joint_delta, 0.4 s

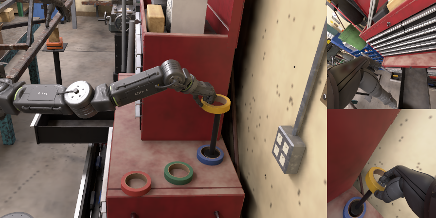R joints 107 69 -73 33 80 -60 -8, 531 -733 404, 31 -3 -95, 81 -52 28, 12, tips 13 27 104, 19 52 105, 6 52 104, -8 36 47, -18 35 43. L joints 164 2 -116 81 132 -77 65, 405 -73 567, 0 0 -100, -100 0 0, 81, tips 13 10 103, 18 -89 104, 3 -90 105, -11 -90 102, -24 -88 86. Torso joints 731. Camera -353 -1263 955, 68 54 -50, 65 -76 5

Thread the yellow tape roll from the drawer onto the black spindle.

R383604419658598627573488t501514496i500492497m500494497r500500500l500500500 L499500499502500501501500 T501
